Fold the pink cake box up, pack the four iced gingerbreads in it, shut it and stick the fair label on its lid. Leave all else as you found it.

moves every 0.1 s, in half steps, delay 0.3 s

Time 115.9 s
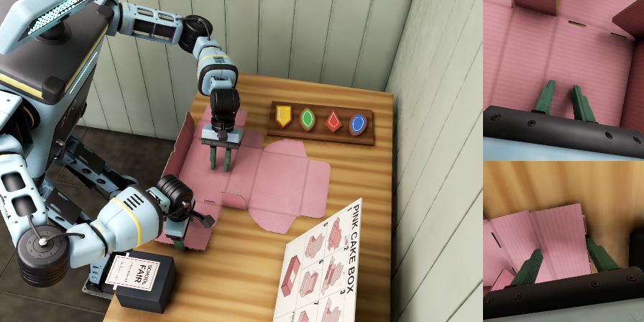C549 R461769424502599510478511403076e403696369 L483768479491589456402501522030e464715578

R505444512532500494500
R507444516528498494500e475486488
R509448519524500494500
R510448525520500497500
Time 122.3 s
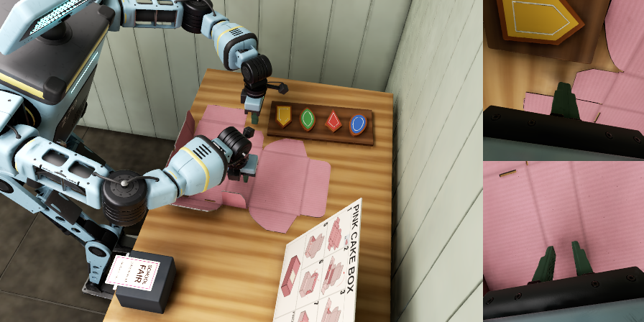C549 R498765469506597525598500478030e436700406 L511765526500600500478500403000e465704589

R502528500 L502518504
R500524500 L500516502500498500500
R500524498 L500512498
R500524500 L499510486
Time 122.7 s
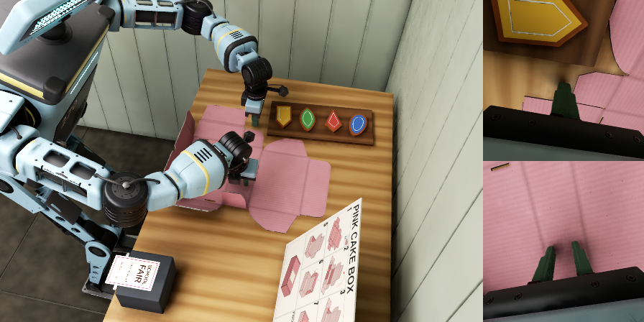C549 R498770469505597525598500478030e436703407 L511769527500600500477500403000e464705589

R500524502 L498506474
L498502474496502502500
L499494486490502503500
L502488496482500503500
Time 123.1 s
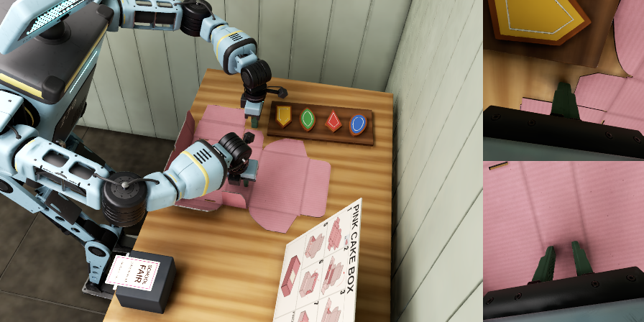C549 R498770469506597525598500478030e436704407 L511770526500600500479500402000e464706588

L502482494476500506500
L501478488472500506500
L499476480472500506500
L496476470470500506500
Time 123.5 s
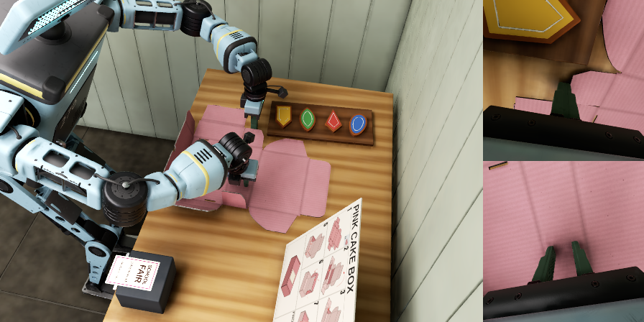C549 R498770469506597525598500478030e436704407 L511768524498600491478491403000e464707589

L495476460472500506500e495502510
R500524502 L492478450482502503500e504496494
R500524500 L490480443
L492484448502500500500
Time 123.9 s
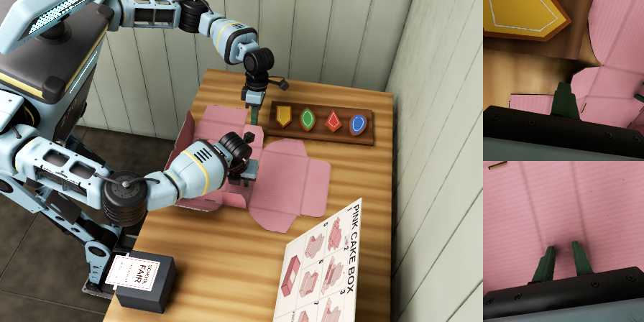C549 R498770469506597525598500478030e436703408 L510763522494596472480471406000e462708594

L493486454506500500500
L493496454512500497500
L492508452516500497500
L493520456518500497500
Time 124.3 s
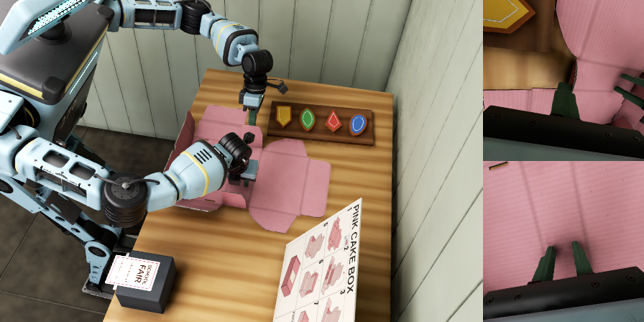C549 R498770469506596526598500478030e436704407 L508758511493595468479468408000e463707591

L495530464518500497500
L498536476518500497500
L501536484518500497500
L501532492516500497500
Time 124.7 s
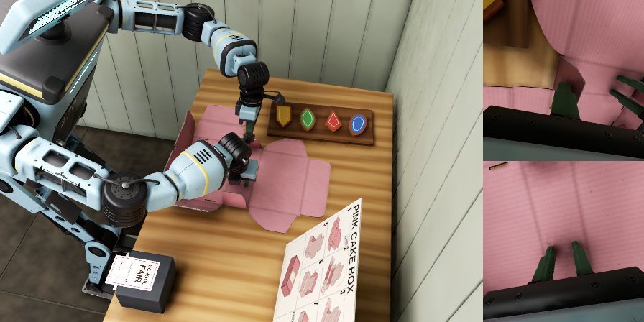C549 R498770469506596526598500478030e436704407 L505760501496598480478479405000e467706580

L502526498514500497500
L502516502508500497500
hold
hold
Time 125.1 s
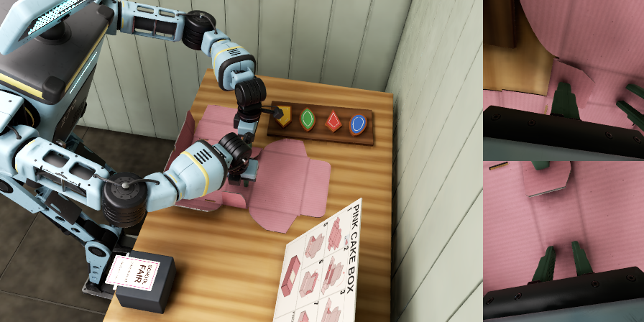C549 R498770469506596526598500478030e436704407 L505767498498600492478492403000e468707571

hold
L502506500
L502510498
hold
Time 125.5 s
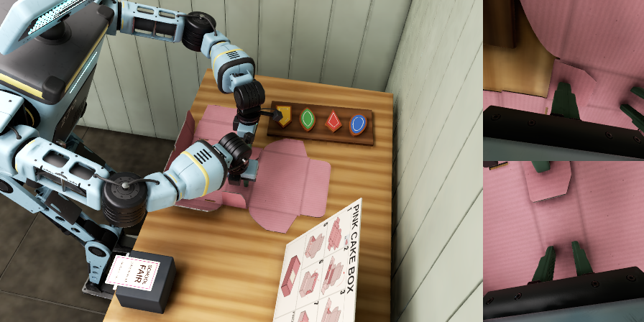C549 R498770469506596526598500478030e436704407 L505768499499600494478494403000e468707570

L504504500
L504490500e504486500
L504472500
L502452500
